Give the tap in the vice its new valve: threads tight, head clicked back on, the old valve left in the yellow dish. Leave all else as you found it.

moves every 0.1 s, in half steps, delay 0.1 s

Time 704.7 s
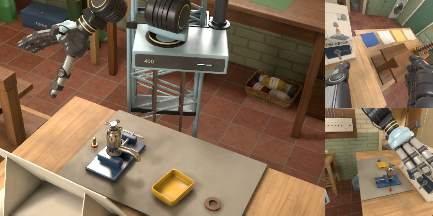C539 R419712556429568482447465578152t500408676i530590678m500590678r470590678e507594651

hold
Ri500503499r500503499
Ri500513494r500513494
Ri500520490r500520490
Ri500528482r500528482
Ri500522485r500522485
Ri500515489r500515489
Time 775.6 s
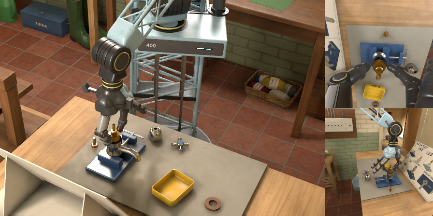C539 R474754534500600500548500588046t500464676i530625657m500533678r470625657e536625611

hold
hold
R500500500500498500500t500502500m500499500
Rt500505500m500495500
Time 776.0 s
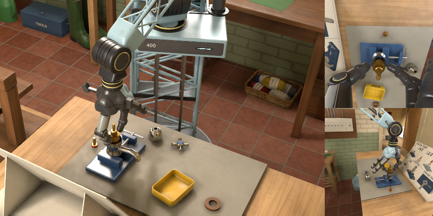C539 R474754534500600500548500588046t500464676i530625657m500533678r470625657e536625611

R500500500500498500500t500508500m500492500
Rm500494500
Rt500508498i500498502m500488497r500497502
Rt500519493i500495504m500472489r500493506
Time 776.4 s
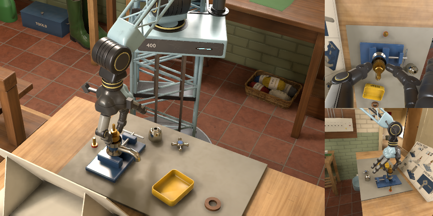C539 R474755534500600500547500588033t500471676i530625657m500527678r470625657e536625611

Rt500529487i500493506m500457478r500493506
R500498500500496500500t500531486i500493506m500454475r500492506
R500498500500474500500t500532486i500492506m500454475r500492506
R500498500500450500500t500531486i500492506r500492506
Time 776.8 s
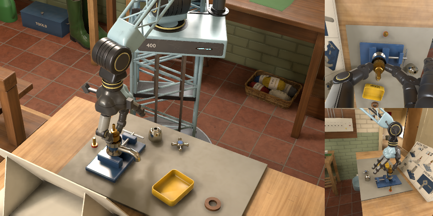C539 R474755534500600500546500589027t500474675i530619662m500524677r470617663e536625611

R500498500500424500500i500492506r500492505
R500500500500408500500i500492505r500492505
R500498500500400500500r500492505
R500498500500398500500i500497502r500492505
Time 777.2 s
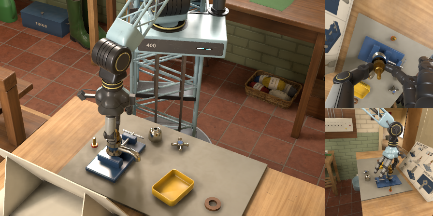C539 R474755534500600500491500600026t500474675i530607670m500524677r470606670e528621613

R500500500498398499500i500495503r500492504
R500498500498398499500
R500498500500400500500i500497501r500496502
R500500500500400500500i500499500r500497501
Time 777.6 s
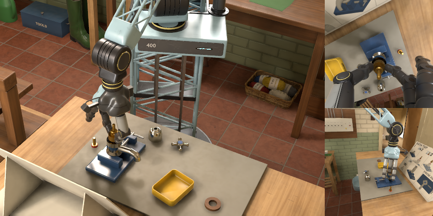C539 R474755534500600500435500576026t500474674i530603673m500524677r470598675e521619616

R500498500500398500500i500498501r500497501
R500498500498398499500i500496502
R500500500500398500500
R500498500500400500500
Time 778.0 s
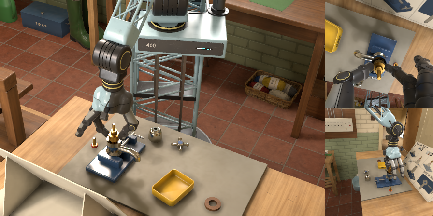C539 R474755534500600500401499515026t500475674i530600674m500524677r470594676e513617618

R500500500500400500500i500498501
R500500500499398497500
R500498500501398498500
R500500500500398500500
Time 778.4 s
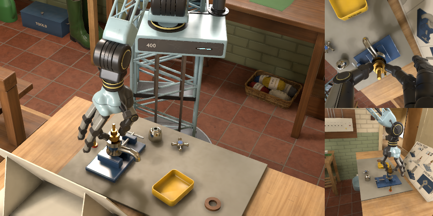C539 R474755534500600500415500447026t500474674i530598675m500524677r470594676e506615621

R500500500500400500500
R500498500500400500500
R501500498500398500500
R500500500500398500500
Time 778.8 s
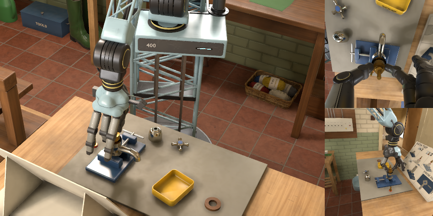C539 R474755534500600500470500405026t500474674i530597676m500524677r470594676e499615622

R500500500501398498500
R501500498501398498500
R500500500500398500500
R500500500500400500500
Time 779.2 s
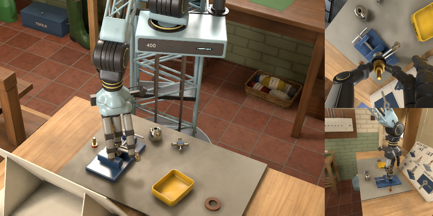C539 R474755534500600500540500409026t500474675i530597676m500524677r470594676e492615624

R503500499500400500500
R500500500500400500500
R502498501500398500500
R502500501500398500500
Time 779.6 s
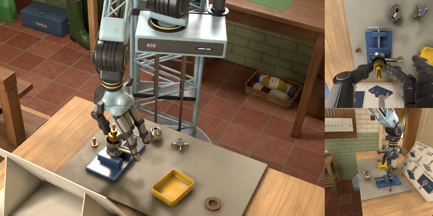C539 R474754534500600500590500456026t500474674i530597676m500524677r470594676e484616626

R502500501500398500500
R502498501500398500500
R502498501500398500500
R502500501500400500500
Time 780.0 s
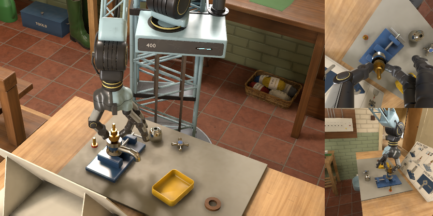C539 R474754534500600500596500526026t500474675i530597676m500524677r470594676e477617628

R502500501500400500500
R502498501500398500500
R500498500500406500500e454516510
R500498500500420500500
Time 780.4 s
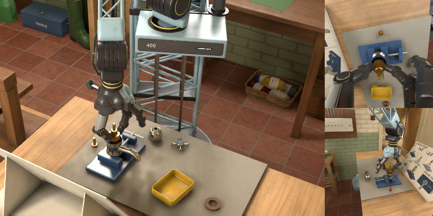C539 R474754534500600500556500583026t500474674i530597676m500524677r470594676e469619629

R500496500500446500500
R499492502500474500500
R502492501
hold
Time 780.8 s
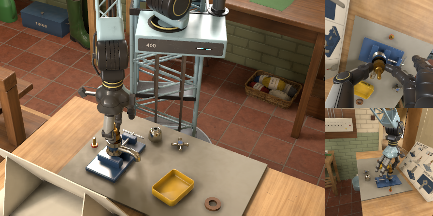C539 R474753534500600500518500598026t500474674i530597676m500524677r470594676e463621631

hold
hold
R499486502500516500500
R499472502500534500500
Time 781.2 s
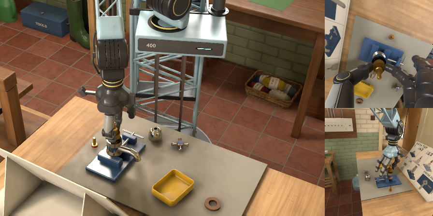C539 R474753534500600500519500598026t500474674i530597676m500524677r470594676e463621631

R499452502500560500500
R501444507500578500500
R504446524500594500500
R508458541500600500500
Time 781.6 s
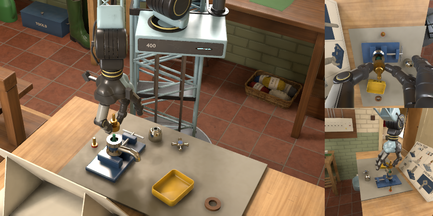C539 R474744535500600500559500581026t500474674i530597676m500524677r470594676e469616634

R507478552500602500500
R506496555500600500500
R507508558501600498500
R507510558503598499500
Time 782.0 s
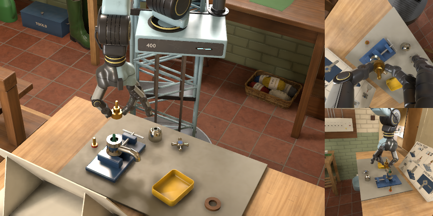C539 R475741545500600499597500522026t500474674i530597676m500524677r470594676e481608642

R506510555503598499500
R507510553502598501500
R507512553500600500500
R507512552500600500500
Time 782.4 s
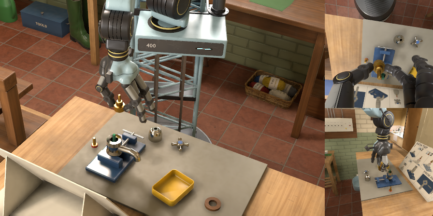C539 R477743556500600500589500455026t500474674i530597676m500524677r470594676e489604647

R506518549501598498500
R507522547501596498500
R506526545502594501500
R506530540502594501500
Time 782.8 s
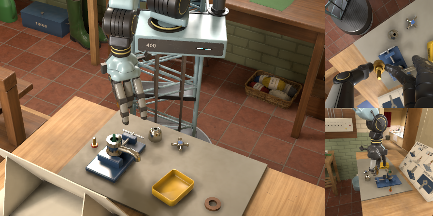C539 R478747566500600499540499409026t500474674i530597676m500524677r470594676e495601651

R505538537500594500500
R503544532500594500500
R505546528500594500500
R503550521500594500500
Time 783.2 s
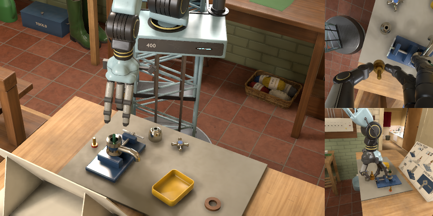C539 R479755573500600500476500403026t500474674i530597676m500524677r470594676e498601651

R502556516500594500500
R501560512500596500500
R501564507500598500500
R501558503500584500500
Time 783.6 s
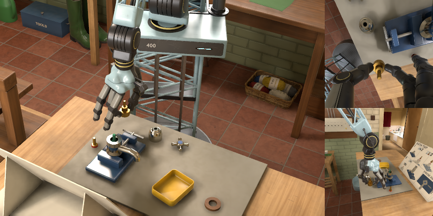C539 R479767576500600500421500439026t500474674i530597676m500524677r470594676e500604643

R499550502500562500500
R500538500500534500500
R500528500
R500514500
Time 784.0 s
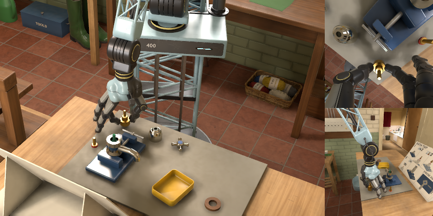C539 R479777576500600501404500473026t500474674i530597676m500524677r470594676e501609632

hold
hold
hold
R500502500t500519493i500499500m500470487
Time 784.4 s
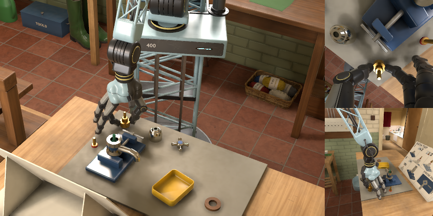C539 R479777576500600501404500473026t500474674i530597676m500524677r470594676e501609632

Rt500503499i500499500m500494499
Rt500499500i500501500m500500501
R500502500498498499500i500501500m500501500
Rt500499500
R500498500500500500500m500500499
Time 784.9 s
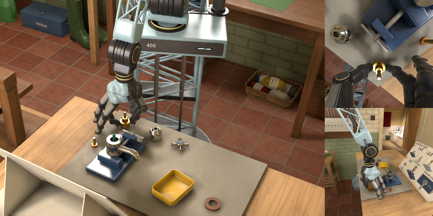C539 R479777576500600500404500472031t500472675i530598676m500526678r470594676e501609632

R500480500500504500500t500497500m500502500
R500456500499510502500
R499426497495516502500
R500410491492520503500t500498500i500511494m500502500r500513494
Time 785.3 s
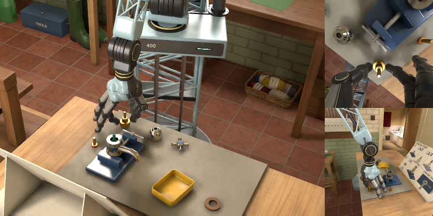C539 R479774576500600500403500475034t500470675i530597676m500528677r470594676e502607635

R497414468486524502500i500519488r500517491
R493428442480526504500t500498501i500520487r500517490
R488446415475528506500i500516488m500501501r500516489
R488456400471528506500i500510492r500514490
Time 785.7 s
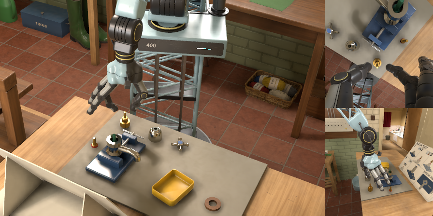C539 R478757570497599490400496491038t500469675i530613666m500530678r470609669e507601648

R487462393468530503500i500506494m500501500r500511492
R487464393468530503500t500499500i500504497
R487468402471526502500r500502498
R490474414473520501500r500502498
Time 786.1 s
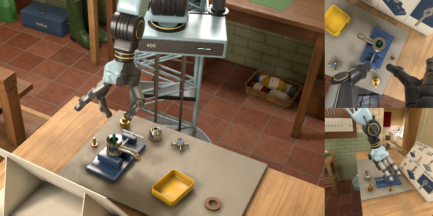C539 R476749549491596472401494513040t500467676i530623658m500531678r470623659e510602647

R490496439480516500500
R493522462485512500500r500503497
R497538481
R500538496
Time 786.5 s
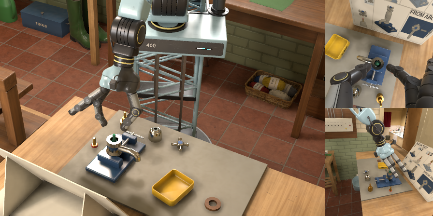C539 R474747536487591461403497525041t500467676i530625657m500531678r470622659e511604641

R499530502
R499520502r500504496
R499510502
R502506501
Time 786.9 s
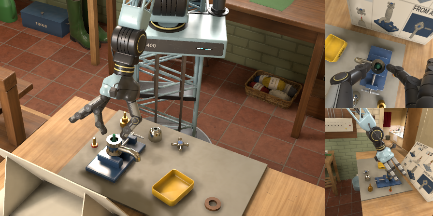C539 R474753535486590459403497526041t500467676i530624657m500531678r470622659e510606637

R502504501
hold
hold
hold
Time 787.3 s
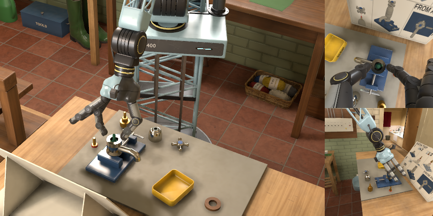C539 R474754535486590459403497526041t500467676i530624657m500531678r470622659e510606637

Rt500503500m500497500r500503498
Rt500505500m500496500
R500500500499498502500m500496500
Rt500505500m500496500
Rt500505500m500496500
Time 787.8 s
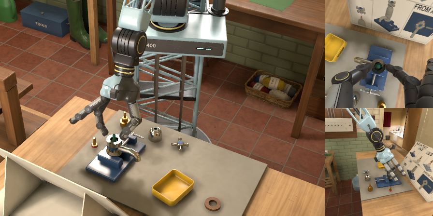C539 R474754535486590459403497526034t500470676i530624657m500528678r470624657e510606637

Rm500496500
Rt500503499m500496499r500500501
Rt500512496i500497503m500481494r500495505
Rt500501500i500500499m500499500r500499500
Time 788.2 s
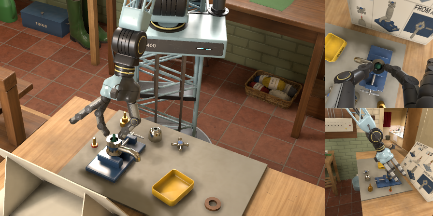C539 R474754535486590459403496525025t500475676i530624657m500523678r470625657e510606637

Rt500502500i500499500m500498500r500499501
R502504501501502498500t500497502i500502498m500506503r500503497
Rt500502501m500499502
R500504500
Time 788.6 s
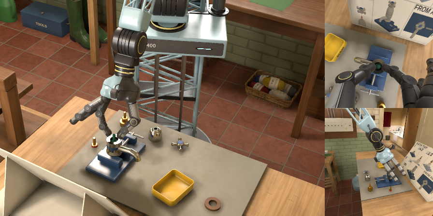C539 R474754535486590459403497525017t500478675i530623658m500518677r470621660e510606637

Rt500504501m500496501
R500500500t500504500m500495500
Rt500504500m500495500
Rt500505500m500494500
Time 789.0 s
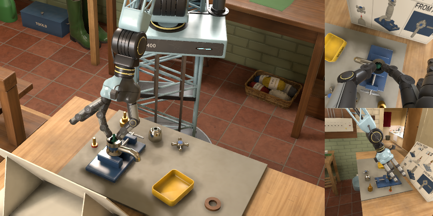C539 R474755535486590459403497526011t500481676i530625657m500515678r470621660e509606636

Rt500501500m500499499
Rt500504498i500497502m500491496r500502498
Rt500509496i500493506m500484492r500498501
Rt500513494i500493506m500479490r500494504
